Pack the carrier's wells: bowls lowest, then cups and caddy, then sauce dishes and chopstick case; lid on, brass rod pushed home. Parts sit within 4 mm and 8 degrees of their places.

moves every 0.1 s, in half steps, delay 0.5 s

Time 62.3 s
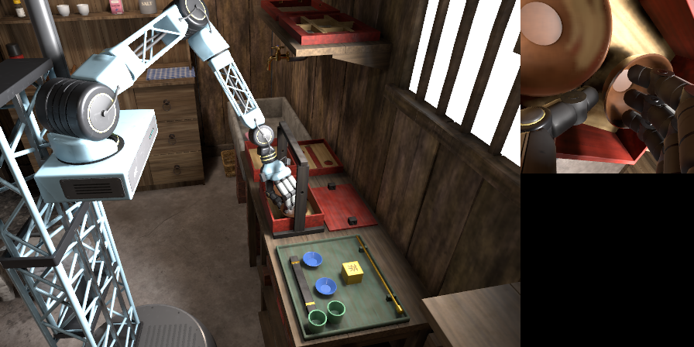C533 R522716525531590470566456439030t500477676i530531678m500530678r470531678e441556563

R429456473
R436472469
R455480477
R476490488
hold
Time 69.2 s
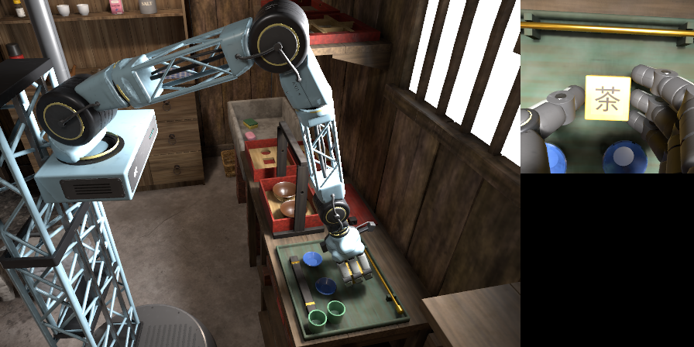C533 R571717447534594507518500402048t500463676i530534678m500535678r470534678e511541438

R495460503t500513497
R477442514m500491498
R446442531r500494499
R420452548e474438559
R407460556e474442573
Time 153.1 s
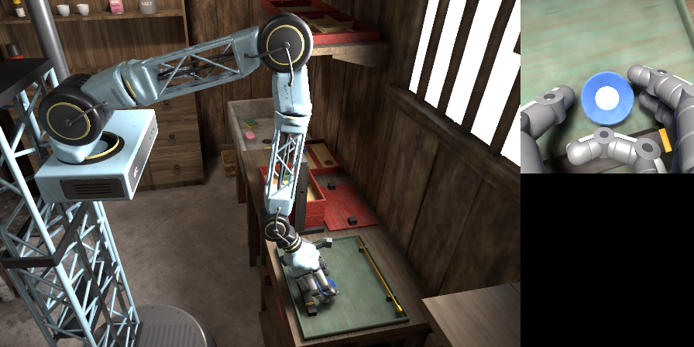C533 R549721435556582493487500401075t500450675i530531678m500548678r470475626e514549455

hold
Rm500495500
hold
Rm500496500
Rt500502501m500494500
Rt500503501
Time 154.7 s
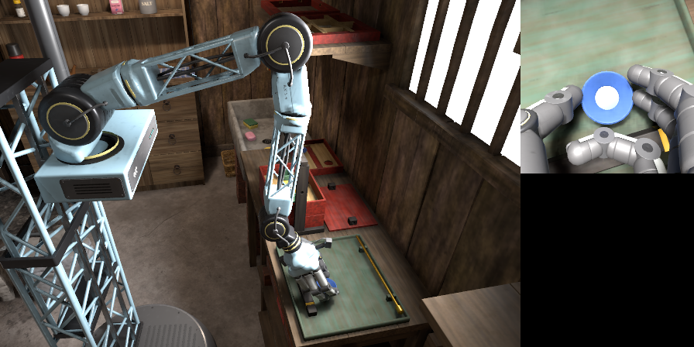C533 R549721435556582493487500401057t500459676i530531678m500540679r470475626e514548455

hold
R499476502
R492450508e483450513
R477428523e474430526
R459424540e468424535
R448420555e461420548
R442422561e457422557
R437424566e452424560
R437426568e447426559
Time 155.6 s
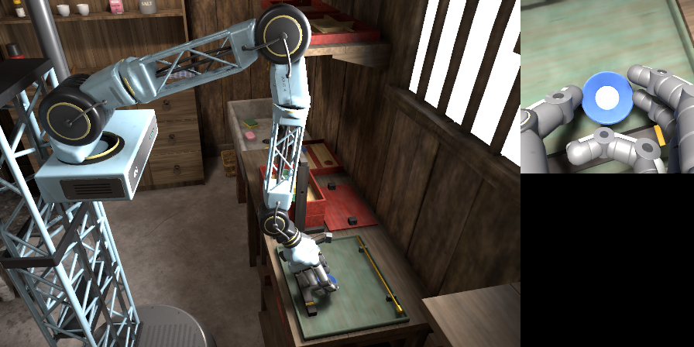C533 R547713437556583493487501401057t500459676i530531678m500540679r470475626e511540457

R439432574e443430565
R443436581e440434572
R447446590e438444578
R451454598e435452583
R455466603e434462586
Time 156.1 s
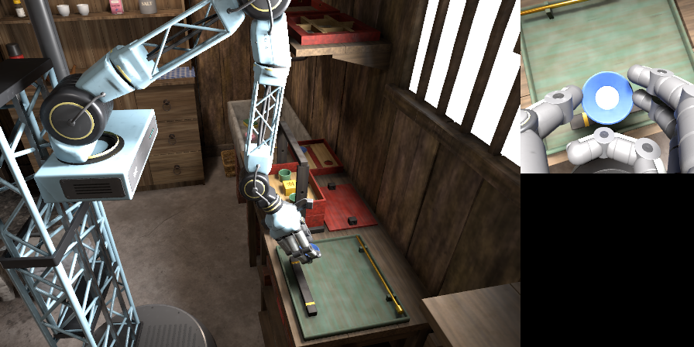C533 R532693452556582493487500401057t500459676i530531678m500540679r470475626e500521470

R460472608e432468588
R465480611e432476588
R468486614e432484588
R471492615e434490586
R473496617e433494582
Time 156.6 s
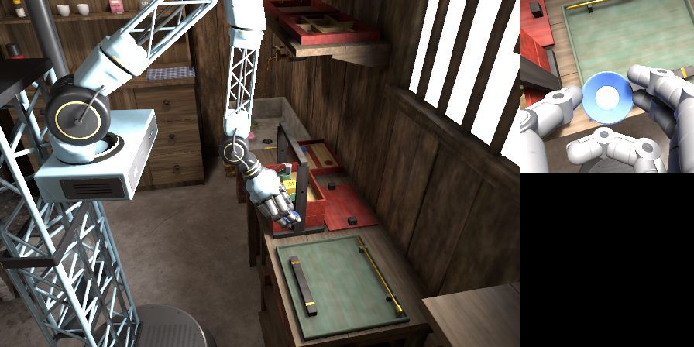C533 R519680475556582493487500401057t500459676i530531678m500540679r470475626e485507490

R475498618e430498581
R477500618e429502577
R477498618e428504573
R477500616e429506568
R477500616e428508565
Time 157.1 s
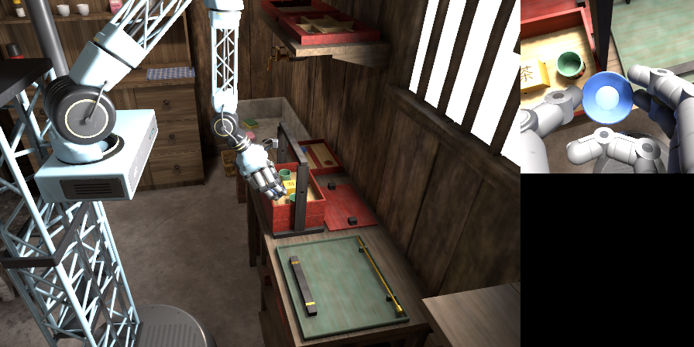C533 R511677503556582493487500401057t500459676i530531678m500540679r470475626e468503511

R477500616e429512560
R477498616e431512553
R477498616e440516547
R481500615e453520541
R488504617e472524534
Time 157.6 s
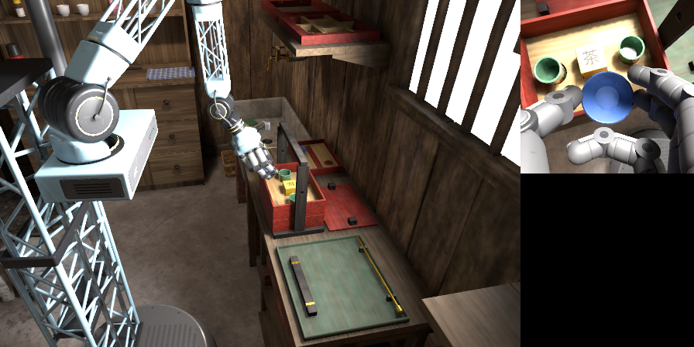C533 R505677533556583493487500401057t500459676i530531678m500540679r470475626e450505530

R500506618e493530529
R512512615e512536524
R531516610502498501500e528544521
R548524601
R569528589
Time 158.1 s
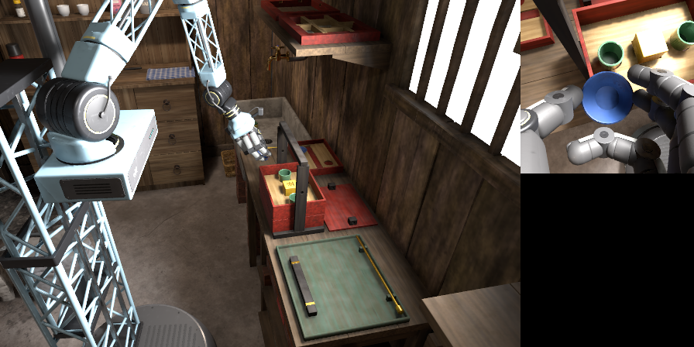C533 R500677562556583492487500401057t500459676i530531678m500540679r470475626e436509541

R583532577
R594534560
R604536547
R607538536501498498500e561574503
R610538531e558576499
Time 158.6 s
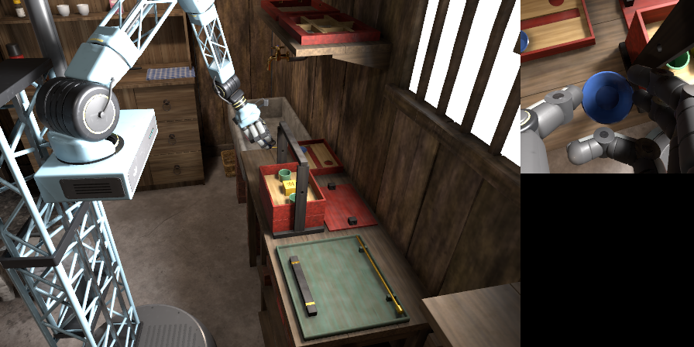C533 R508682589555583492487499401057t500459676i530531678m500540679r470475626e445522547

R609538529e557580497
R613538528
R614538526
R612540526
R610538527
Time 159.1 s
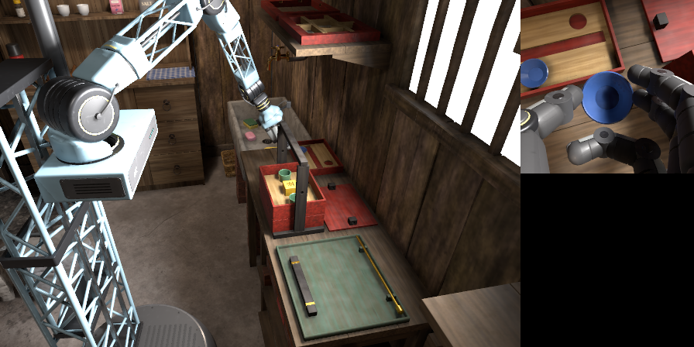C533 R533692601555583492487499401057t500459676i530531678m500540679r470475626e461540547

R607540528
R593550523
R573558516
R544558509
R522548505
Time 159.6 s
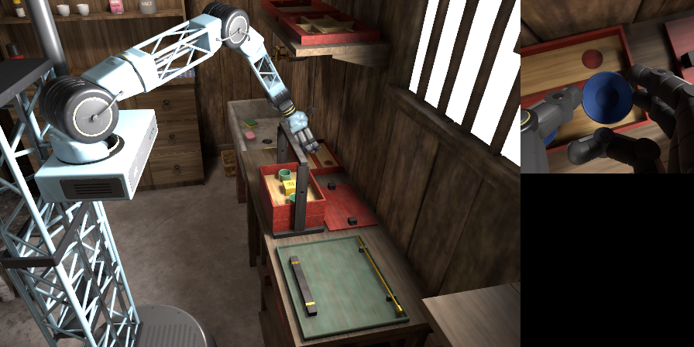C533 R560702609554583492487499401057t500459676i530531678m500540679r470475626e477564543

R506530500e491532506
hold
hold
hold
hold
